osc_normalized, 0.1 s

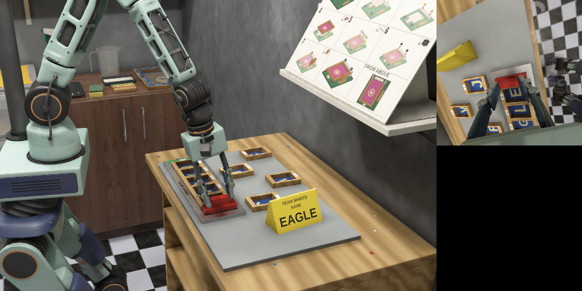R 439 -152 68, 22 -2 -98, -96 -21 -21, 51. Camera 256 -1281 723, 15 90 -41, 99 -16 0

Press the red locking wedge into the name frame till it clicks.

[0.003, 0.002, -0.015, 0.000, 0.000, 0.000, 0.39]
